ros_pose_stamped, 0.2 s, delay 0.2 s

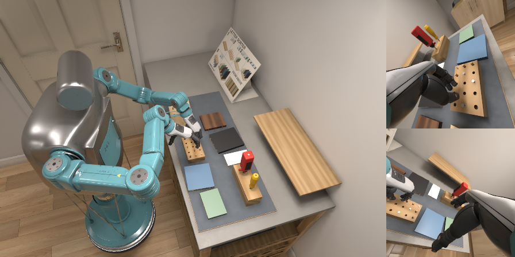R 462 1 257, 0 0 -100, 100 0 0, 96, tips 15 -12 123, 21 106 124, 4 106 125. L 499 168 89, 0 1 -100, -79 61 1, 15, tips 15 -32 124, 24 -62 126, 7 -61 126. Base. Camera 529 -694 1219, -2 63 -78, 100 4 0
right_pose: {position: {x: 0.4621, y: 0.0013, z: 0.2568}, orientation: {x: 0.707, y: 0.707, z: 0.000, w: 0.000}}
right_gripper: {position: 0.0960}
right_thumb: {thumb_x: 0.0150, thumb_y: -0.0120, thumb_z: 0.1231}
right_index: {index_x: 0.0212, index_y: 0.1056, index_z: 0.1243}
right_middle: {middle_x: 0.0040, middle_y: 0.1063, middle_z: 0.1253}
left_pose: {position: {x: 0.4987, y: 0.1682, z: 0.0891}, orientation: {x: -0.440, y: 0.898, z: 0.005, w: 0.002}}
left_gripper: {position: 0.0148}
left_thumb: {thumb_x: 0.0148, thumb_y: -0.0321, thumb_z: 0.1244}
left_index: {index_x: 0.0237, index_y: -0.0623, index_z: 0.1258}
left_middle: {middle_x: 0.0066, middle_y: -0.0614, middle_z: 0.1255}
base: {forward: 0.0000, left: 0.0000, turn_left: 0.000}

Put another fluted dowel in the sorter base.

right_pose: {position: {x: 0.4621, y: 0.0010, z: 0.2566}, orientation: {x: 0.707, y: 0.707, z: 0.000, w: 0.000}}
left_pose: {position: {x: 0.5330, y: 0.1191, z: 0.0873}, orientation: {x: -0.440, y: 0.898, z: 0.003, w: 0.004}}
left_thumb: {thumb_x: 0.0146, thumb_y: -0.0321, thumb_z: 0.1244}
left_index: {index_x: 0.0237, index_y: -0.0627, index_z: 0.1258}
left_middle: {middle_x: 0.0066, middle_y: -0.0616, middle_z: 0.1256}
